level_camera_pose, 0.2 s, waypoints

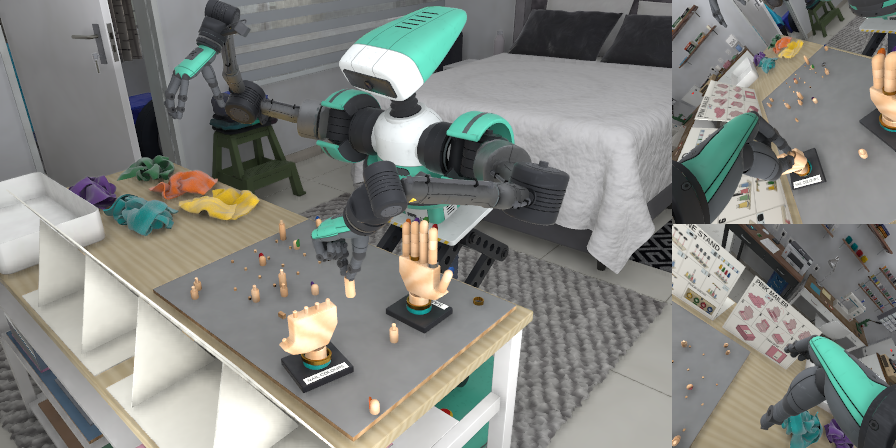R -334 319 1309, -1 100 1, -72 0 -69, 96, tips 15 -12 123, 21 106 124, 4 106 125, -13 107 122, -28 104 102. L -11 498 841, -4 100 5, 63 6 -77, 0, tips 15 -37 124, 17 -54 126, 6 -45 63, -10 -43 56, -22 -41 51. Base. Camera 1512, -3 44 90, 100 6 0
R416580577499600501428500431096t500500500i500500500m500500500r500500500l500500500 L497624460496600505563506423000t500500500i500500500m500500500r500500500l500500500 B500500500

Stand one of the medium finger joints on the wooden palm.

L486624460496600504563506423000t501491497i501510497
